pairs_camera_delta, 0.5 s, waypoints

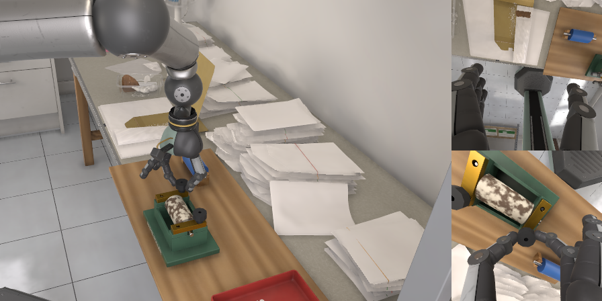R -101 72 1032, -7 85 52, -88 -30 37, 23, tips 0 -22 145, 23 88 140, 0 18 146, -23 87 141. L -242 -291 1205, -7 85 53, 47 49 -73, 126, tips 0 76 145, 23 -74 147, 0 -74 147, -23 -74 147. Base. Camera 726, 6 -85 -53

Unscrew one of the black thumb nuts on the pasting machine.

R: position x=+1 y=-2 z=+1 rotation rx=+4.7 ry=-54.4 rz=-33.1 grip=-15 thumb thumb_x=+0 thumb_y=+11 thumb_z=-4 index index_x=+0 index_y=-7 index_z=+3 middle middle_x=+0 middle_y=-14 middle_z=-5 ring ring_x=+0 ring_y=+2 ring_z=-1 | L: position x=+0 y=+0 z=+0 | base forward=+0 left=+0 turn_left=+0.0
